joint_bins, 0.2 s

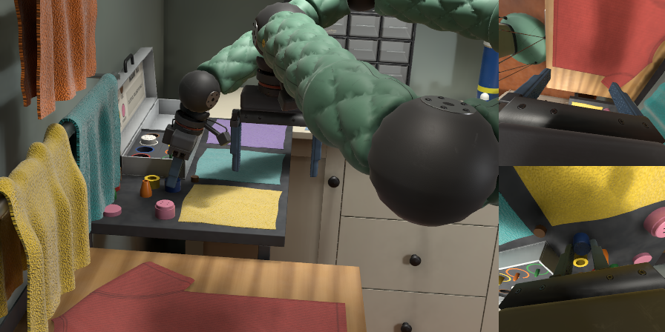R joints 96 46 -116 97 79 -59 55, 863 -284 29, 26 0 -97, 0 100 0, 31. L joints 100 50 -92 125 98 -90 -15, 620 161 252, 0 0 -100, 100 0 0, 110. Torso joints 675. Base. Camera 562 1331 708, 8 -93 -37, -99 -10 4

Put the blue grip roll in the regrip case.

132 130 131 131 131 122 126 65 128 128 128 128 128 128 128 255 128 128 128 128
